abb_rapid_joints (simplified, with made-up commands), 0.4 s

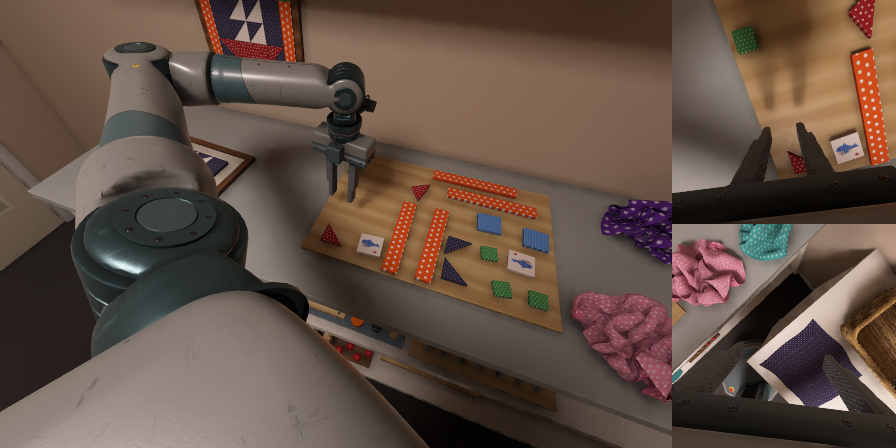R joints 105 68 -80 123 -72 106 -103, 452 -365 274, 0 0 -100, -32 -95 0, 128. L joints 71 82 -76 123 85 -87 62, 435 469 70, -1 1 -100, 37 -93 -1, 40. Torso joints 660. Base. Head 52 50. Camera 101 62 581, 39 51 -77, 79 -61 0
T_ROB_R: MoveAbsJ [104.9,67.6,-80.4,123.2,-72.0,106.0,-102.5], v10, fine, tool0;
T_ROB_R: g_MoveTo 128.0;
T_ROB_L: MoveAbsJ [70.6,82.3,-76.5,122.8,84.6,-87.0,62.2], v10, fine, tool0;
T_ROB_L: g_MoveTo 40.4;
Set_torso [660.0];
Set_base [0.0,0.0,0.0];
Set_head [52.2,50.0];

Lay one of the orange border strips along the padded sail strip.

T_ROB_R: MoveAbsJ [104.9,67.7,-80.4,123.2,-72.1,105.9,-102.5], v10, fine, tool0;
T_ROB_L: MoveAbsJ [71.7,64.3,-75.3,126.6,82.7,-93.0,85.8], v400, fine, tool0;
Set_base [0.0,-0.1,0.0];
